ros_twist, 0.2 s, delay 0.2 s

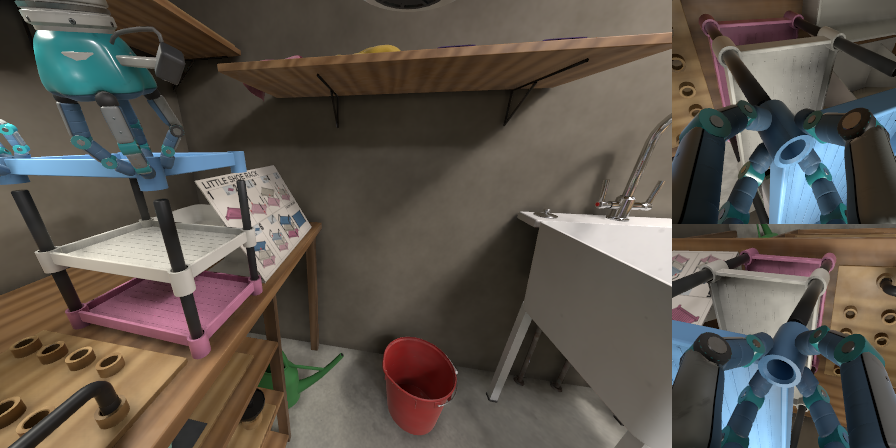R 524 86 326, 32 -8 -95, -19 97 -14, 24, tips 0 -19 123, 20 0 123, 0 18 123, -18 0 123. L 686 322 318, 27 -42 -86, 95 24 19, 24, tips 0 19 123, 21 0 123, 0 -18 123, -21 0 123. Base. Head -21 20. Camera 164 -33 348, 88 -34 -34, -36 -93 0

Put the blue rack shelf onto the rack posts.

right_twist: {linear: {x: 0.009, y: -0.010, z: -0.036}, angular: {x: 0.04, y: -0.02, z: 0.00}}
right_gripper: {position: 0.009}
right_thumb: {thumb_x: 0.000, thumb_y: 0.000, thumb_z: 0.000}
right_index: {index_x: 0.000, index_y: 0.000, index_z: 0.000}
right_middle: {middle_x: 0.000, middle_y: 0.000, middle_z: 0.000}
right_ring: {ring_x: 0.000, ring_y: 0.000, ring_z: 0.005}
left_twist: {linear: {x: 0.003, y: -0.002, z: -0.019}, angular: {x: 0.06, y: 0.00, z: 0.02}}
left_gripper: {position: 0.009}
left_thumb: {thumb_x: 0.000, thumb_y: 0.000, thumb_z: 0.000}
left_index: {index_x: 0.000, index_y: 0.000, index_z: 0.000}
left_middle: {middle_x: 0.000, middle_y: 0.000, middle_z: 0.000}
left_ring: {ring_x: 0.000, ring_y: 0.000, ring_z: 0.000}
cmd_vel: {linear: {x: 0.000, y: 0.000}, angular: {z: 0.00}}
head: {pan: 0.00, tilt: 0.00}
